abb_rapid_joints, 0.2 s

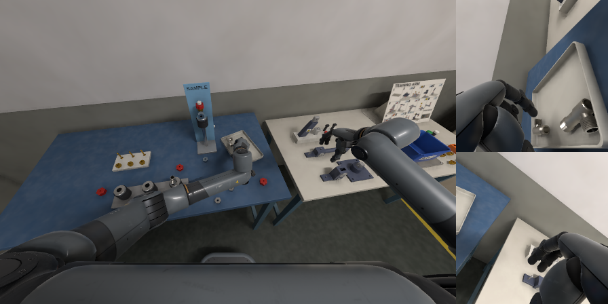R joints -12 65 5 124 48 -64 28, 503 -401 226, 1 0 -100, 100 0 1, 69, tips 17 4 124, 27 90 124, 6 89 124, -13 40 66. L joints 36 9 -65 69 -23 -61 43, 625 -42 73, 44 43 -79, -83 54 -17, 35, tips 17 -11 124, 27 -81 125, 6 -44 75, -13 -40 66. Torso joints 798. Base. Head 0 52. Camera 125 0 696, 62 0 -79, 0 -100 0
T_ROB_R: MoveAbsJ [-11.5,64.6,4.5,124.3,48.4,-64.3,28.4], vmax, fine, tool0;
T_ROB_R: g_MoveTo 69.0;
T_ROB_R: Set_thumb [16.6,3.9,123.7];
T_ROB_R: Set_index [27.5,89.7,124.5];
T_ROB_R: Set_middle [5.6,89.3,124.3];
T_ROB_R: Set_ring [-13.1,40.0,66.3];
T_ROB_L: MoveAbsJ [36.0,8.8,-64.7,69.2,-23.2,-60.8,42.5], vmax, fine, tool0;
T_ROB_L: g_MoveTo 35.1;
T_ROB_L: Set_thumb [17.1,-11.0,123.6];
T_ROB_L: Set_index [26.7,-81.1,125.1];
T_ROB_L: Set_middle [5.6,-44.1,74.7];
T_ROB_L: Set_ring [-13.1,-40.3,66.4];
Set_torso [798.1];
Set_base [0.0,0.0,0.0];
Set_head [0.0,51.9];

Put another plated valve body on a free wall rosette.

T_ROB_R: MoveAbsJ [-11.6,64.5,4.6,124.3,48.5,-64.3,28.3], vmax, fine, tool0;
T_ROB_R: g_MoveTo 68.9;
T_ROB_R: Set_thumb [16.5,3.7,123.8];
T_ROB_R: Set_index [27.0,89.6,125.4];
T_ROB_R: Set_ring [-13.3,39.9,66.5];
T_ROB_L: MoveAbsJ [35.9,8.3,-64.8,68.8,-23.3,-60.7,42.8], vmax, fine, tool0;
T_ROB_L: g_MoveTo 34.4;
T_ROB_L: Set_thumb [17.2,-12.1,123.6];
T_ROB_L: Set_index [26.6,-79.6,125.1];
T_ROB_L: Set_middle [5.6,-44.3,74.0];
T_ROB_L: Set_ring [-13.2,-40.3,66.5];
